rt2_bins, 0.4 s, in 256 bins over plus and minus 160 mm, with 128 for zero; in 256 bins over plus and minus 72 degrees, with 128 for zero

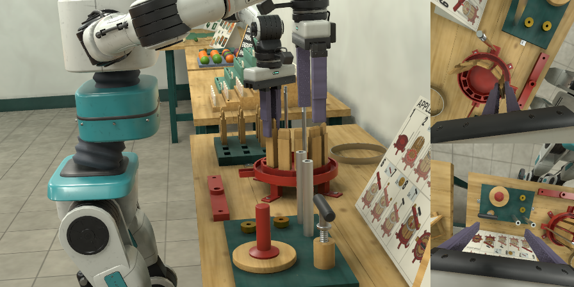R 450 -400 303, 0 0 -100, -1 100 0, 128. L 419 -31 168, 0 1 -100, -86 -51 0, 15. Base. Camera 229 -1552 554, 3 97 -26, 100 -4 -5

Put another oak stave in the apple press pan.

0 128 128 128 128 128 128 0 128 128 112 128 128 128 255 128 128 128
